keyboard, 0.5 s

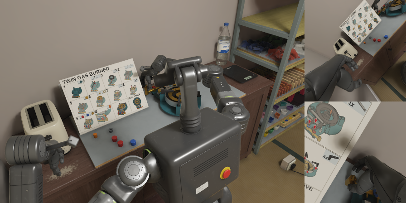R -82 764 1223, -13 99 -8, -53 -1 85, 42, tips 15 14 125, 23 71 125, 6 71 125, -10 40 66, -21 39 60. L -335 589 478, 0 100 0, 29 0 -96, 34, tips 15 -23 124, 23 -71 126, 6 -71 126, -10 -40 66, -22 -39 60. Base. Camera 847, -3 59 81, 100 5 0

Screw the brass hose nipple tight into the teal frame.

R> a1 s1 x17 thumb 0 8 -1
